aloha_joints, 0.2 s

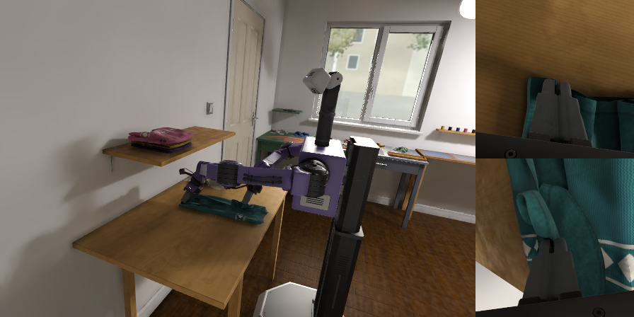R joints 62 59 92 135 45 47 73, 368 -22 46, 22 67 -71, -1 -73 -68, 3. L joints 90 16 71 72 -94 -67 -94, 667 54 33, 50 0 -87, -1 -100 0, 4. Torso joints 666. Base. Camera 90 1126 638, 27 -92 -29, -95 -30 7
[1.576, 0.283, 1.240, 1.261, -1.645, -1.173, -1.646, 0.04, 1.074, 1.025, 1.603, 2.359, 0.794, 0.823, 1.279, 0.03, 0.666, 0.000, 0.000, 0.000]

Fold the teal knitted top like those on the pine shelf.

[1.571, 0.279, 1.236, 1.257, -1.653, -1.164, -1.646, 0.02, 1.046, 1.049, 1.599, 2.351, 0.814, 0.756, 1.267, 0.04, 0.666, 0.000, 0.000, 0.000]
